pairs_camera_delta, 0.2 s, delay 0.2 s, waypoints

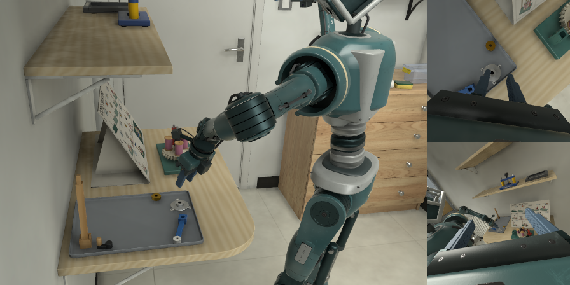R 279 -535 1526, -76 31 -57, -64 -24 73, 110. L -87 113 1241, -38 69 62, 62 -31 72, 36. Base. Camera 729, 4 -90 -43

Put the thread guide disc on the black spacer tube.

R: position x=+0 y=+0 z=+0 | L: position x=-4 y=+23 z=-2 rotation rx=-0.3 ry=-0.4 rz=-0.5 | base forward=-1 left=+0 turn_left=+0.0
